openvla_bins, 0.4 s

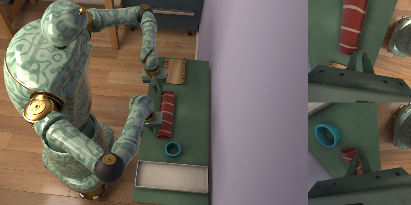R 0 117 1244, 24 51 83, -97 2 26, 14. L 23 -61 1369, 22 65 73, -96 2 26, 17. Base. Camera 1133, 0 -57 -82

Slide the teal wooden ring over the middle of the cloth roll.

141 136 92 175 119 129 109 131 141 86 131 116 136 107 128 128 128
